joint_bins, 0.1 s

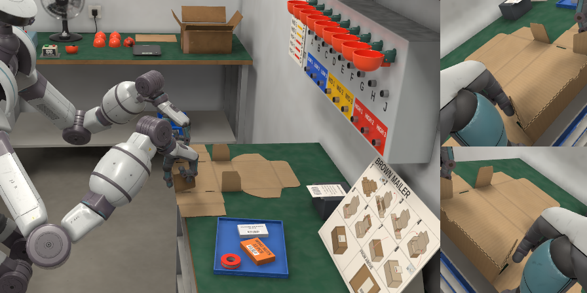R joints 59 34 -24 120 45 -88 22, 678 -135 61, -6 13 -99, 92 38 0, 30, tips 21 23 154, 22 92 155, 9 55 92. L joints 57 29 -20 120 41 -92 20, 679 127 61, -6 -13 -99, -93 37 0, 29, tips 21 -24 153, 22 -93 155, 9 -54 92. Torso joints 383. Base. Camera 543 -1820 952, 14 90 -41, 99 -14 4

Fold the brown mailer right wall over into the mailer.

127 129 129 128 129 128 127 64 128 128 128 128 128 128 128 128 128 127 129 129 128 129 128 128 62 128 128 128 128 128 128 128 128 128 128 128 128 128
